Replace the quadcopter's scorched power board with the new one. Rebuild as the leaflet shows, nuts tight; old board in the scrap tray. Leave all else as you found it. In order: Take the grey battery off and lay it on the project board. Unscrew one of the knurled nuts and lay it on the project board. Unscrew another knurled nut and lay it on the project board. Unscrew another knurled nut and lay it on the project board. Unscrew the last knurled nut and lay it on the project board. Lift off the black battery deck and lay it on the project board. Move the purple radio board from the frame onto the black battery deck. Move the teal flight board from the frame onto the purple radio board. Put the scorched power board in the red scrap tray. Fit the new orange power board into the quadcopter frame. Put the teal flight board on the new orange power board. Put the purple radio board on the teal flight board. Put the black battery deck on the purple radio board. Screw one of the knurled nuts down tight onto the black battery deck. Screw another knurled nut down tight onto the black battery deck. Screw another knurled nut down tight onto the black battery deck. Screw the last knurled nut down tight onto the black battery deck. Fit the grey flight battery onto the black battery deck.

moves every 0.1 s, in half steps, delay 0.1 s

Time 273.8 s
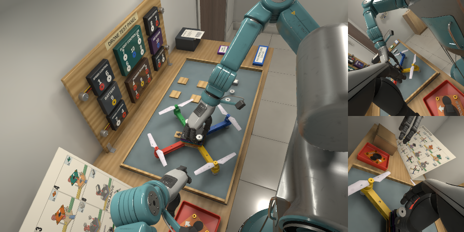C549 R507669369500600501419501441029t515525624i524570625m507569625e570588430 L490649306500600500461500408096t515512623i521396625m504394625e490608216

R500504500500434500500i500491500e493608536
R500504500500430500500t500503500i500496500m500496500e485606521
R500502503500418500500t500503500i500496500m500496500e463596498
R500504503501402498500m500496500
R497504500500420500500t500503500i499500500m500496500
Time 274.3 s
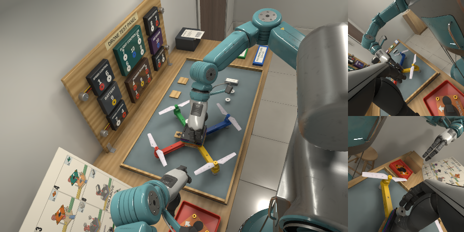C549 R506669370500600500479500402019t515529624i524563625m507564625e563616435 L490649306500600500461500408096t515512623i521396625m504394625e490609216

R498500499500460500500t500503501i499500500m500501501
R503500500502520501500
R502502501502574501500t500501499i500497499m499499499e549472528
R502502501502594501500t501505498i500495499m499495498
R502500501500588500500t501509497i499493498m499493498
